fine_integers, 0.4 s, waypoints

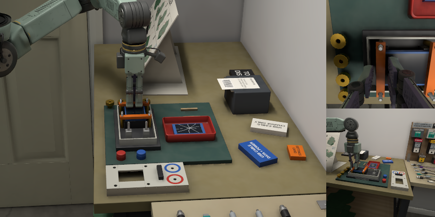R 540 -285 75, 0 0 -100, -40 -92 0, 21. Camera -84 -1502 767, 45 76 -47, 87 -50 2
53992,-28468,7478,30741,-6468,-25,2115

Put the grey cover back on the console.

52810,-32769,11455,29640,-10362,-8,2420
